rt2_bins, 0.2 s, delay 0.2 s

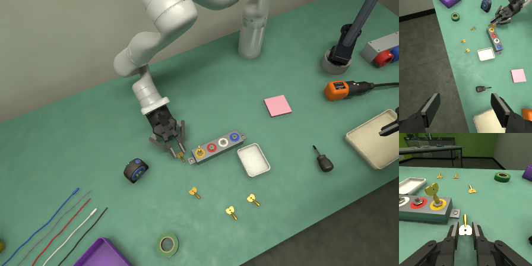R 593 -368 22, 45 74 -50, 85 -52 0, 24. L 507 109 309, 23 -33 -92, -81 -58 0, 85. Camera 814 -117 728, -38 -26 -89, -47 88 -6

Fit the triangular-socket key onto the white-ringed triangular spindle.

0 128 128 140 128 128 128 211 128 128 128 128 128 128 0
